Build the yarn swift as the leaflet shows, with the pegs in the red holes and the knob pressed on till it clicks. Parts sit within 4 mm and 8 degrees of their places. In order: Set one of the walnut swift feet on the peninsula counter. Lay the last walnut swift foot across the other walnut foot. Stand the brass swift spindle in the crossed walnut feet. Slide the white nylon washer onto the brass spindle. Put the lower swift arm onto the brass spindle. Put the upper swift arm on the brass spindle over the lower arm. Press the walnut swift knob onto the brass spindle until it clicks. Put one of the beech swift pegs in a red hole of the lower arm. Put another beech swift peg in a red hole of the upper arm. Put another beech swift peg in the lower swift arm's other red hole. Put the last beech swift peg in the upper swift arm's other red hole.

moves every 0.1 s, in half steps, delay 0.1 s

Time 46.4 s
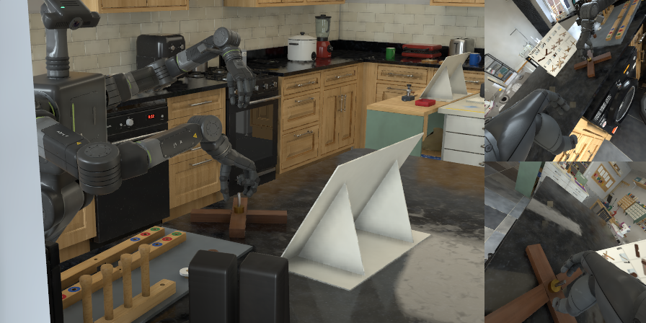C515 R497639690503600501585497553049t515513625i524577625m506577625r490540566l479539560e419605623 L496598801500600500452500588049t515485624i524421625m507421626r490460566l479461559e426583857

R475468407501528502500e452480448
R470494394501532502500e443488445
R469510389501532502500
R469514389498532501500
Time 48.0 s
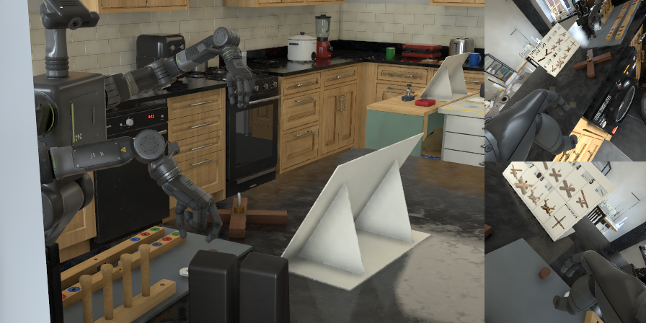C515 R474640606500600500595500468047t515516625i524577625m506577625r490540566l479539560e374600597 L496598801500600500452500587049t515485624i524421625m507421626r490460566l479461559e426583857

R484532445500516500500
R492534471500508500500
R498522494
R498512501
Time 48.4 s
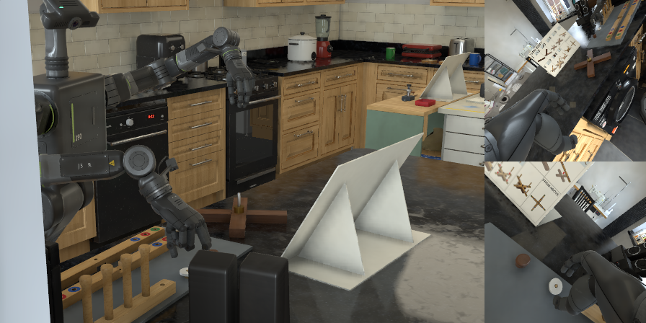C515 R470646594500600501590500457047t515516625i524577625m506577625r490540566l479539560e369601596 L495598801500600500452500587049t515485624i524421625m507421626r490460566l479461559e426583857

hold
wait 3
R500498500
R501498502
hold
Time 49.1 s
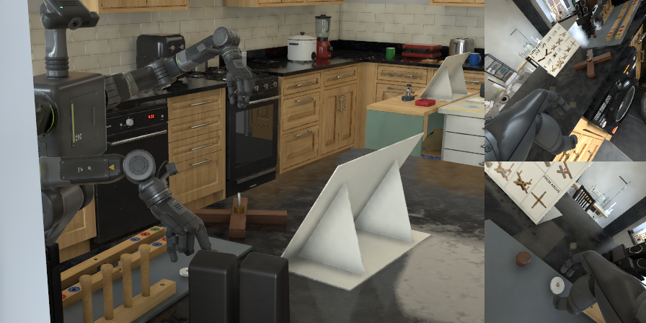C515 R470648594500600500590500456047t515516625i524577625m506577625r490540566l479539560e369601596 L496598801500600500452500587049t515485624i524421625m507421626r490460566l479461559e426583857

hold
R500498500
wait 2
R500514500e500498500
R500528500e503500500
